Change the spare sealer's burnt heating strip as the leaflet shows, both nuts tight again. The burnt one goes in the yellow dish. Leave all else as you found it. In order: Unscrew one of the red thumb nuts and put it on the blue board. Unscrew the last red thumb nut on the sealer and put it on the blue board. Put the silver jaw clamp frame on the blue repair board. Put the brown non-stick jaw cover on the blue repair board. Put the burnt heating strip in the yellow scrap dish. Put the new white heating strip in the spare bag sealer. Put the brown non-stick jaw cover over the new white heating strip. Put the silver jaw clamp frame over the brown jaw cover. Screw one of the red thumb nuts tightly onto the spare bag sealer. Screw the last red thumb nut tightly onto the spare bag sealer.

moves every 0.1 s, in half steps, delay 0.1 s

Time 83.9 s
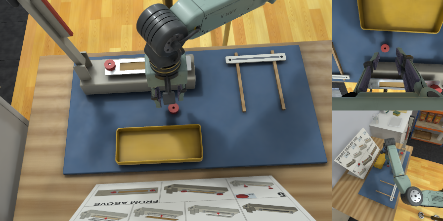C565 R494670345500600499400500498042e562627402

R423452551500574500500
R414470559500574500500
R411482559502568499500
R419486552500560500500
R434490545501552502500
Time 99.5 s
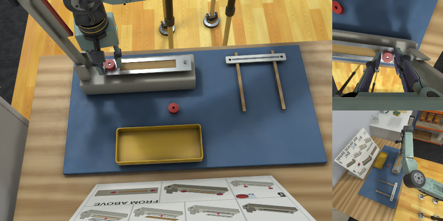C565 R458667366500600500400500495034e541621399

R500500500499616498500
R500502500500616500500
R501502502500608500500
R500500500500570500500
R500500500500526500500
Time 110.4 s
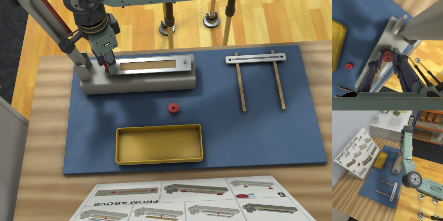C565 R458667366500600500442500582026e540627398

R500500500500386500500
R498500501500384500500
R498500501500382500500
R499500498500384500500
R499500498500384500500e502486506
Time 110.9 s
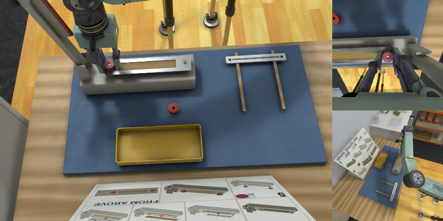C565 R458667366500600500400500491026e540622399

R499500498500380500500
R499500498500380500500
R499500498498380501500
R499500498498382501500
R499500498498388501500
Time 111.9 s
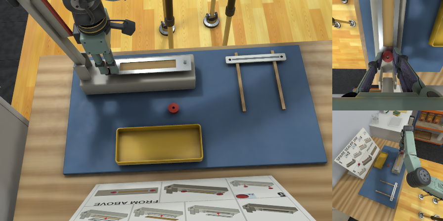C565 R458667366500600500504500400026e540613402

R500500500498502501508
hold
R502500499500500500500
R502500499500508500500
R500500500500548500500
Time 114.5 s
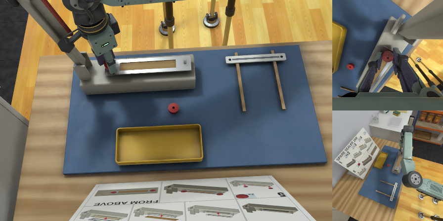C565 R458667366500600500448500585026e540627398

R500500500500474500493
R500500500500428500500
R500500500500394500500e501492502
R498500501500382500500
R498500501500380500500
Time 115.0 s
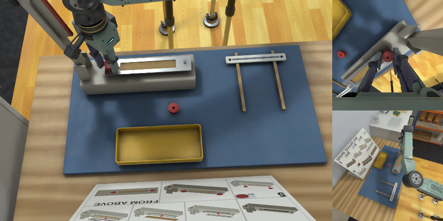C565 R458667366500600500416500554026e540625398

R500502500498384501500
R500502500498380501500
R499502498500382500500
R499502498501382502500
R499502498498382501500
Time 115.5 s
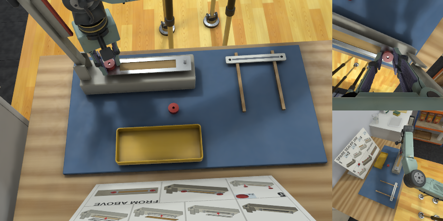C565 R458667366500600500414500450026e540620400

R499502498498382501500
R499502498498384501500
R499502498498408501500
R499502498498454501500
hold
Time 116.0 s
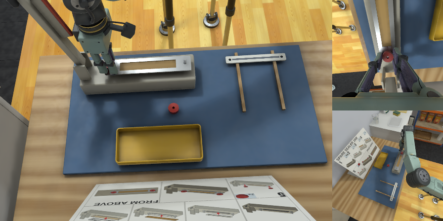C565 R458667366500600500498500400026e540614402

hold
R499502498500500500515
R499502498500500500508
hold
R500498500497502500500
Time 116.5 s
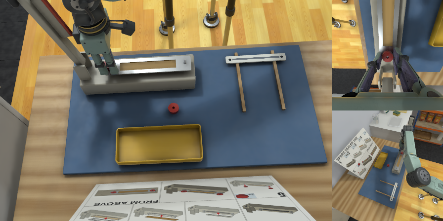C565 R458667366500600501504501400032e540613402

R500498500497510500500
R500500500500550500500e502518493
R500500500500592500500
R500502500500612500500
R500500500500618500500
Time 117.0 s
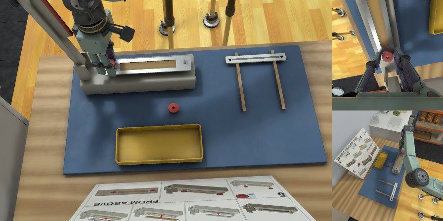C565 R458667366500600500469500405034e540616401

R501500502502616499500
R500500500500616500500
R500500500500620500500
R500500500499620498500
R500500500499616498500
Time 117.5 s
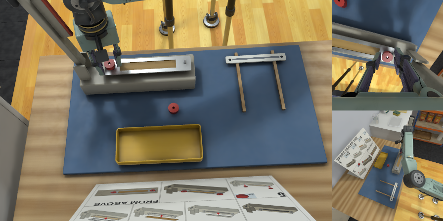C565 R458667366499600500401499484034e541622399

R500500500500616500500
R500502500502618499500e498524494
R500502500500612500500
R500500500500572500500e500500500
hold
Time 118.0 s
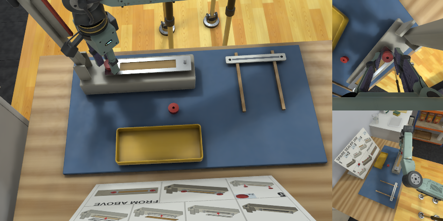C565 R458667366500600500439500579034e540627398

R500498500500504500500
hold
hold
R500500500500500500487
hold
hold
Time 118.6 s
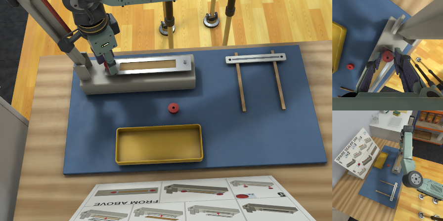C565 R458667366500600500448500585034e540626398

hold
hold
hold
R500500500500492500493
R500500500500450500500
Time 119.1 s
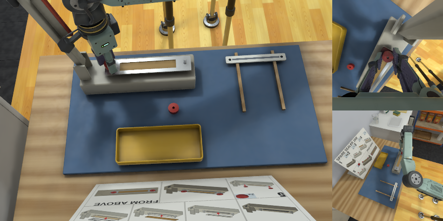C565 R458667366500600500448500585026e540626398

R500500500500408500500
R498500501500388500500
R498500501500380500500
R498500501500382500500
R498500501500380500500
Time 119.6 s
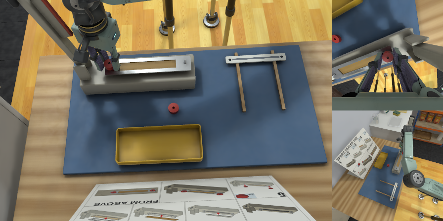C565 R458667366500600500403500524026e540622399

R498500501500380500500
R498500501498382501500
R498500501498382501500
R497500500500382500500
R497500500500382500500e496480508
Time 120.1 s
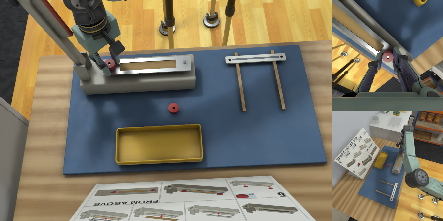C565 R458667366500600500434500425026e540615402

R499500498498390501500
R499500498498430501500
R499502498500476500500
hold
hold
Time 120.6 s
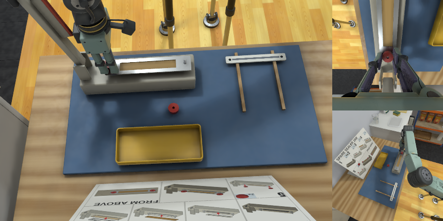C565 R458667366500600500503500400026e540611403

R499502498498500501514
R499502498498500501508
hold
hold
R500498500500528500500
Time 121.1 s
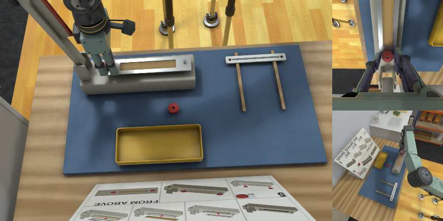C565 R458667366500600500504500400034e540611403

R500498500500574500500
R500500500500606500500
R501502502502614499500
R500500500499620498500
R500500500500620500500
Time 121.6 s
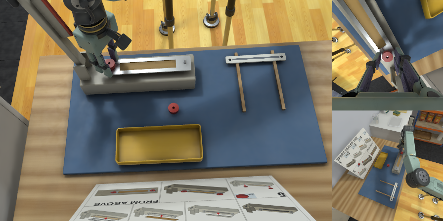C565 R458667366500600500441500419034e540615402

R500500500500620500500
R500500500500618500500
R500502500499616498500
R500500500499620498500
R500500500500618500500
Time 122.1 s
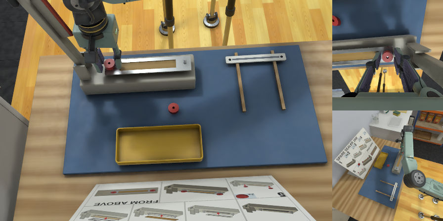C565 R458667366500600500401500516034e541621399

R500500500500620500500e495526491
R500500500500594500500
R500502500500548500500
R500500500
hold
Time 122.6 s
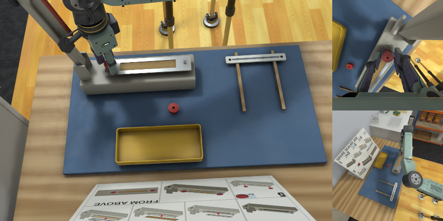C565 R458667366499600500447500585034e540626398

hold
R500500500502500499486
hold
hold
hold
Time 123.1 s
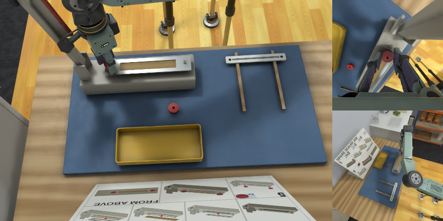C565 R458667366500600501448500585027e540626398

hold
hold
R500500500500500500492
hold
R500500500500474500500
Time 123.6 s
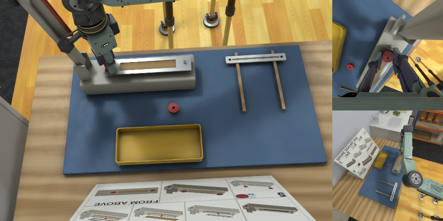C565 R458667366500600501448500585026e540626398

R500500500500428500504
R498500501498394501500
R498500501498382501500
R498500501500382500500
R498500501500382500500
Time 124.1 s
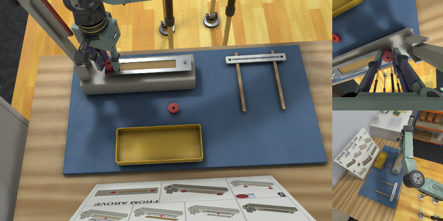C565 R458667366500600500403500523026e540622399

R498500501500382500500
R498500501500382500500
R498500501500382500500
R498500501500380500500e498482507
R497500500500382500500
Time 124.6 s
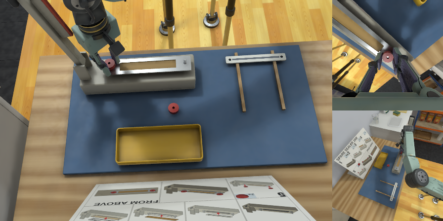C565 R458667366500600500434500425026e541616401

R499500498500382500500
R499500498498410501500
R499500498500454500500
hold
hold
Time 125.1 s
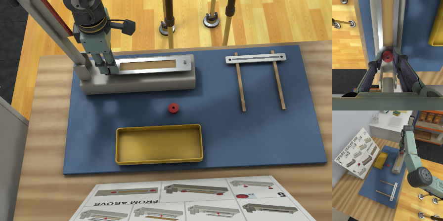C565 R458667366500600500503500400026e540611403

R499500498498500501514
R499500498498500501508
hold
hold
R500500500500510500500
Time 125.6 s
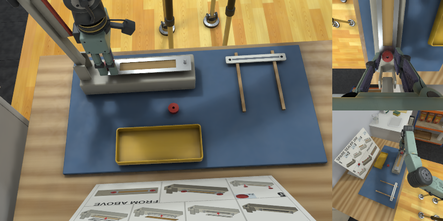C565 R458667366500600500504500400034e540611403

R500500500502550499500
R500500500502592499500
R500500500500614500500
R500500500500618500500
R500500500500620500500
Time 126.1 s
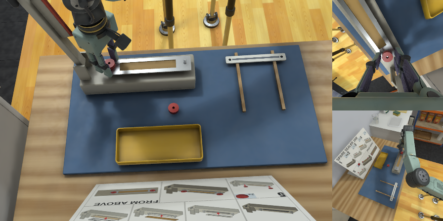C565 R458666366500600500441500419034e540615402

R500500500500620500500
R500502500500620500500
R500500500499618498500
R500500500500620500500
R500500500500618500500
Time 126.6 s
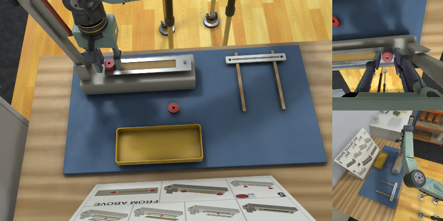C565 R458666366500600500401500517034e540621399

R500502500500616500500
R500500500500608500500e497522493
R500500500500572500500
R500500500
hold
